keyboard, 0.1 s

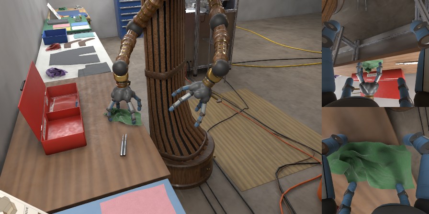R -232 729 1175, -2 100 3, 57 3 -82, 172, tips 0 -92 179, 92 0 179, 0 99 178, -92 0 179. L 109 655 1086, -57 82 7, 48 40 -78, 195, tips 0 109 179, 110 0 179, 0 -110 179, -110 0 179. Base. Camera 1599, -2 51 86, 100 3 0

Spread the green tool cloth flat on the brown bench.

R> w1 z6 thumb 0 -1 0 index 1 0 0 ring -1 0 0
